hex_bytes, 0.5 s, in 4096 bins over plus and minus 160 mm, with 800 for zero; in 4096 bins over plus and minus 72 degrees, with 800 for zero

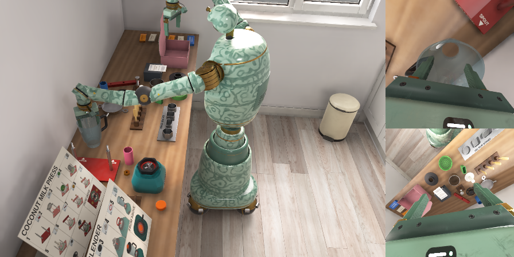R -80 833 1746, 0 100 0, -48 0 -88, 110. L -481 1157 1301, 2 100 0, -91 2 -40, 74. Base. Camera 1285, 2 66 75, 100 -4 0

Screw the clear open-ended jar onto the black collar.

8008008008008008000007FE7FD6FF800800800423800800800
